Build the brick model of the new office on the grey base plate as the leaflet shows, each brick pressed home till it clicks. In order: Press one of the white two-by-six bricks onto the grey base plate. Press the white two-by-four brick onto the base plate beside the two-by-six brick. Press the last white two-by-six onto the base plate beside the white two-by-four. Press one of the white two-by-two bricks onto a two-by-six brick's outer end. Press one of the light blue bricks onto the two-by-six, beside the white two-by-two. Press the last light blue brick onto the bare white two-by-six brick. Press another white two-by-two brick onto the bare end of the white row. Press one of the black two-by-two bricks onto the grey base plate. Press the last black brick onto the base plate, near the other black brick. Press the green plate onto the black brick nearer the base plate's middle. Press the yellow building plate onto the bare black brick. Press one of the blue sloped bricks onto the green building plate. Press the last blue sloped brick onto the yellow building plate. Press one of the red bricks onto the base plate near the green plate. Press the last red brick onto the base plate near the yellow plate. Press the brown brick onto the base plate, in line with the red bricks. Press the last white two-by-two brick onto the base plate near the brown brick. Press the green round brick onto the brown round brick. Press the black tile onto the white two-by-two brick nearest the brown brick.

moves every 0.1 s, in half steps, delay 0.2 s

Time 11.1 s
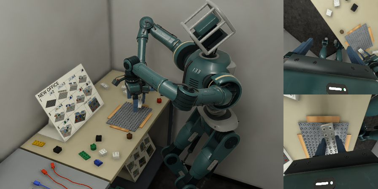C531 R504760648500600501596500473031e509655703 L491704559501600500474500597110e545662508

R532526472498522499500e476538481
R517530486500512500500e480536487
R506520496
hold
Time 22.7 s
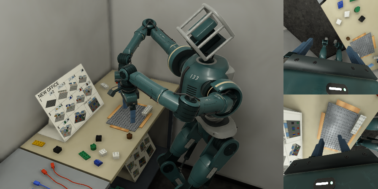C531 R476736646497600501599503511046e515657706 L488704538501600500469500595110e544662490

R474488550504504506500e523498517
R472486555504504506500e526500520
R472486560502504505500e530502522
R474488565502504505500e532504522
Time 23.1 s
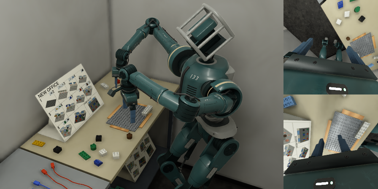C531 R470733656493600503599507508046e520657710 L488704538501600501469500595110e544662490

R476488570502504505500e534508523
R478490571502504505500e532510522
R481494575502504505500e534514523
R485498574501504503500e532518522
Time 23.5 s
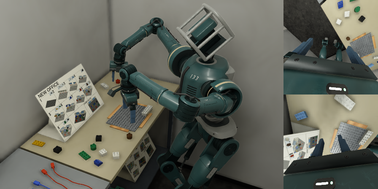C531 R465731671489599503599511505046e528659715 L488704538501600501469500595110e544662490

R490502574
R491508570500500500500e527530523
R496514566498498499500e524530519
R498518560498498499500e521534518
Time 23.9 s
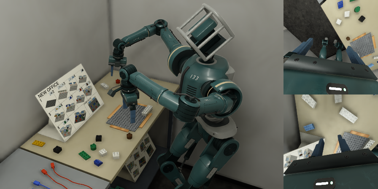C531 R462731687488599503599512503046e534664720 L488704538501600501469500595110e544662490

R499522554498496499500e515538515
R497528547497492497500e510536511
R498532540497490497500e505540509
R496532533497488497500e503540508
